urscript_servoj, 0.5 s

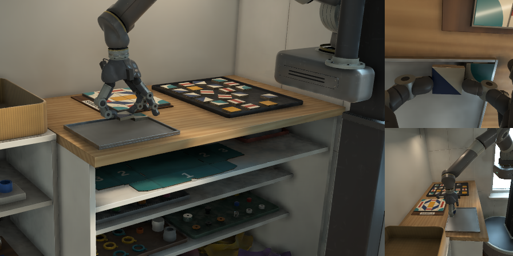R joints -62 61 -35 83 18 60 93, 546 376 26, -1 -9 -100, -3 -100 9, 41, tips 0 -35 158, 30 99 175, 0 29 160, -30 95 176. Torso joints 766. Base. Camera -820 1243 498, 73 -61 -30, -63 -78 4
servoj([-1.0853, 1.0569, -0.6137, 1.4502, 0.3225, 1.0529, 1.6293])
rq_move(186)
set_thumb([0.000, -0.035, 0.158])
set_index([0.030, 0.099, 0.175])
set_middle([0.000, 0.029, 0.160])
set_ring([-0.030, 0.095, 0.176])
set_torso([0.766])
set_base([0.000, 0.000, 0.0000])

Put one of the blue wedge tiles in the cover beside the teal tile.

servoj([-1.0758, 1.0714, -0.6074, 1.4446, 0.3313, 1.0407, 1.6267])
rq_move(211)
set_thumb([0.000, -0.029, 0.155])
set_middle([0.000, 0.019, 0.156])
